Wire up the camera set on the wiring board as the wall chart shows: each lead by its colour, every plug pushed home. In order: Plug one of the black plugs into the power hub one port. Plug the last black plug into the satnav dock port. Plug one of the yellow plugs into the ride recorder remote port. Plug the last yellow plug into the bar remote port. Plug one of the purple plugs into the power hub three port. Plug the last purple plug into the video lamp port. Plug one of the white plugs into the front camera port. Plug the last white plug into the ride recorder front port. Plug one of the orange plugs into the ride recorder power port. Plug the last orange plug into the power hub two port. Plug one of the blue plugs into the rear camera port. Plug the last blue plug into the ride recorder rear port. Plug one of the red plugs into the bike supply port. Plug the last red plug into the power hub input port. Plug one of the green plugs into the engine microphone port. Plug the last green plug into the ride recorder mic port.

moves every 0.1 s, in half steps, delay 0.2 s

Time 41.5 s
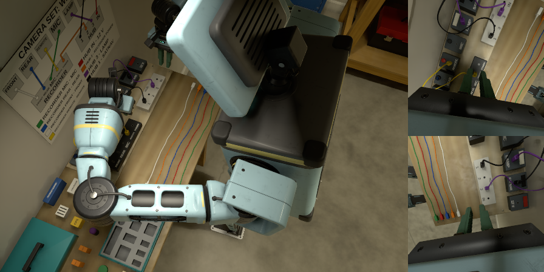C566 R470744429495598484406501534017e533685486 L436744374500599517598504479017e443685288

R531512497530500489500 L538508407468506504500
R531514497530500489500 L538510410467506506500
R536524498530500489500 L536516413467506506500e504484483
R541536497532500488500 L535528417468506504500e504490488
R547546496532498488500 L533544425468506504500
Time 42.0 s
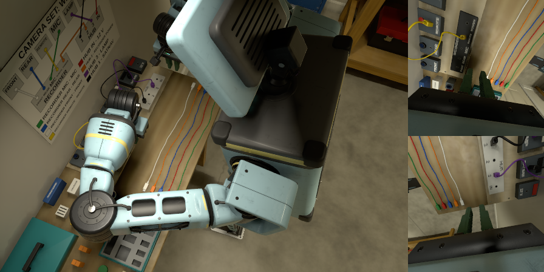C566 R479748429505599512406501534017e525682481 L446746350493599488596503473017e444680280

R547552496530498489500 L528556432469504506500
R546552498527500489500 L525562439471504507500
R541544497523500492500 L521556449474504506500
R531534497519500494500e473512476 L516544463481504504500
R520522499512500496500 L512528476487502501500
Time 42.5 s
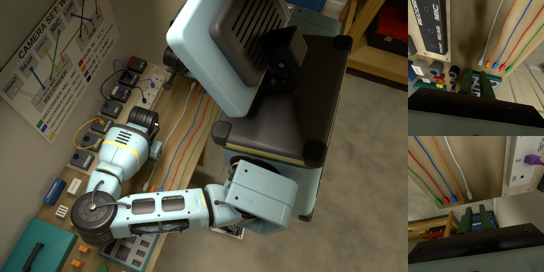C566 R490759428514592536406501534017e516686474 L453759333487593464595501468017e444683280

R510510500 L505514489
R504504498501500498500
R500500500
hold
L500502500497500501500
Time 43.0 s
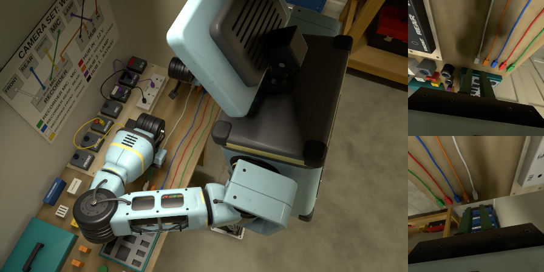C566 R494763428516589543406501534017e512688471 L455764328486589457594499467017e444687282

R501508503506500499500 L499508497493500503500
R503516507513500495500 L497516493487500505500
R505528511523500492500 L495526489477498508500
R504536515531500490500e457512450 L495532487470498511500
R504538515531500490500e452506442 L495536487469498510500
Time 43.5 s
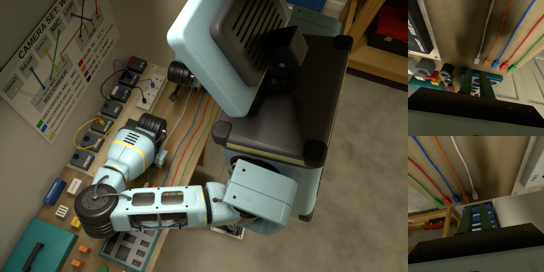C566 R494767429519584551406501534017e508690467 L455767327483584448595500468017e443690288

R502534511526500491500e464514450 L495536489474498509500
R503532507516500494500e482522470 L497532493484498506500
R502528504 L499528497
R501522503 L501522498
R500514500500500500500 L500514500500500500500
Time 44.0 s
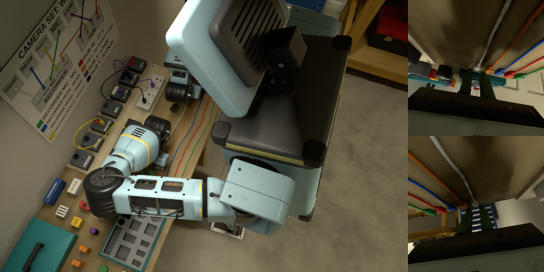C566 R495776432524571566406501534017e501694456 L454777324479571433595500469017e444697299

L500508500
hold
R500500500
R500500500500500500483 L500500500500500500483
hold
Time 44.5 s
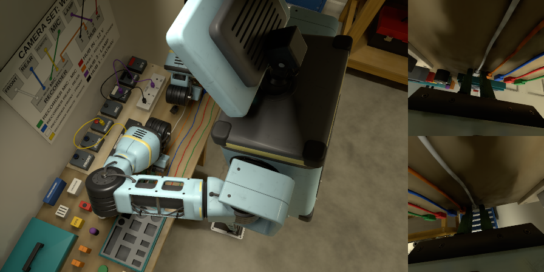C566 R495778432525571566406501534017e500696456 L454779324478571432595500469017e444699300

hold
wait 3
R498494499 L502492501
R498486496497500501500 L501484503503500499500
R496470492493500503500 L498470506507500497500
R492458487487500505500 L497458508513500495500
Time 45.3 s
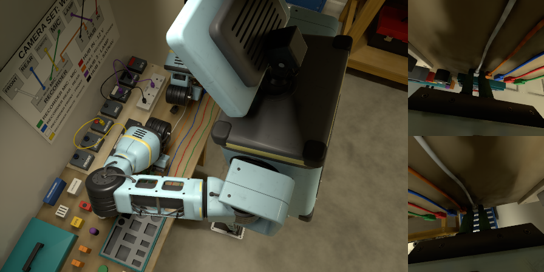C566 R495777432525571566406501534012e500695456 L454777325478571433595500469012e444698299

R484444477481500506500 L493444510519500494500
R478436465475502507500 L486436512526500491500
R469432454469502510500 L475430515530500489500e503444436
R460430445468500512500 L468430514531500490500e508446432
R455428442468500512500 L465428515532502488500
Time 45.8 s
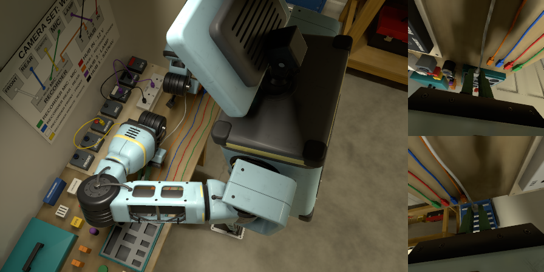C566 R491763425520582553406501534012e504684462 L451763328483583446595499469012e443686286

R453428441468500512500 L464426517532502488500
R452428440466500510500 L463428515532500488500
R452430440466502510500e504472498 L461430517532500488500
R451434437468502512500 L461434517532500488500
R449440433468500512500 L460438516532500488500
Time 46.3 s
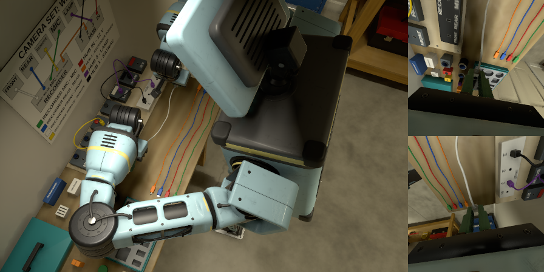C566 R478743409510596525406501534012e506676463 L442744332493596474595499468012e447677269

R446450431466500513500 L455450515532502488500
R441460430466500513500 L450460516534502490500
R438474425468500512500 L447474517534500490500
R436482421466500510500 L443482516532500488500
R434488420466500513500 L441488515532500488500
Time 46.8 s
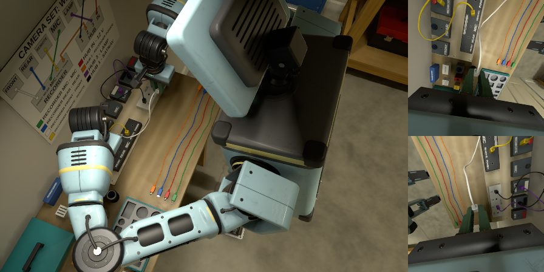C566 R463729391499600494406501535012e503676458 L429729337503600505594499467012e451677259

R432490419466500513500 L441488515534500490500
R432490419466500513500e476524464 L441488515534500490500e497516501
R434492420466502513500 L443490516534500490500e494516508
R436500421466502513500 L444500517532502488500
R438514425466500513500 L447512517532502488500
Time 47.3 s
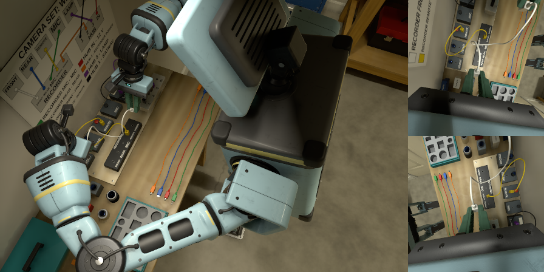C566 R445726369488593464406501535012e496683449 L413726341514592536594499467012e450682259

R442534433468500512500 L451532517531500490500
R451548441470500511500 L458548515530500492500
R463566452476502510500 L468566512525500493500
R474582465482502509500 L476580510519500494500
R483592479488500506500 L485590507512498496500
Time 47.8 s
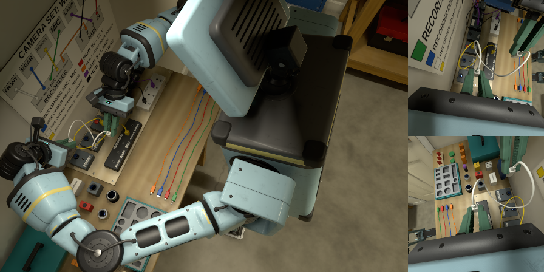C566 R430731352480578441406502534012e493695440 L401732345522578558594499465012e448691263

R492596490493500503500 L492594504507498497500
R498588496 L497586501503500499500
R500576500 L500574500
R502558501 L500558500
R502540501 L500540500
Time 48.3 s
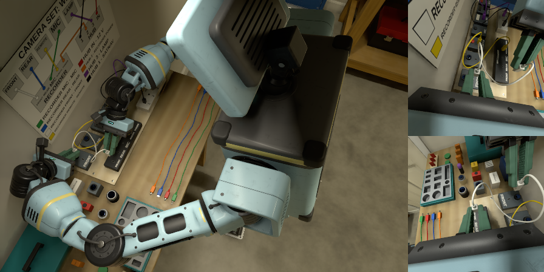C566 R426757346476570433406502535012e495714435 L397758346525571566594500465012e448707270

R500522500 L500522500
R500510500 L500510500
L500504500
hold
R500500500
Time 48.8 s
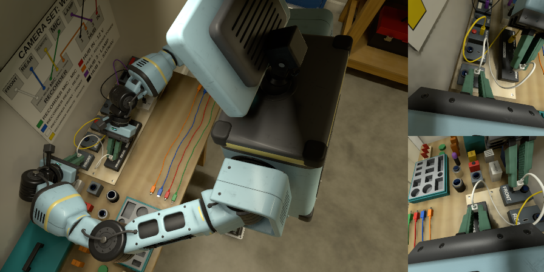C566 R426764346476571433406502535012e496717434 L397765346525571566594500465012e449710271

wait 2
R500504500 L502504501
R499508497499500502500 L502508501
R499512497 L499510502
R498514499 L497510501
R498514499497500501500 L500512500
